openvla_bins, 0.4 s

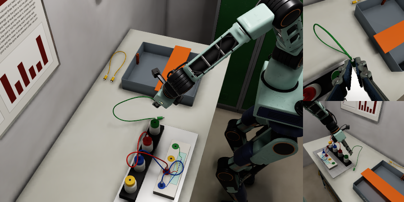R 26 4 1247, -23 23 95, 57 -76 32, 11. Base. Camera 1105, 0 -67 -74

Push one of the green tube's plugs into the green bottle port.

130 155 110 140 76 194 0 128 128 128
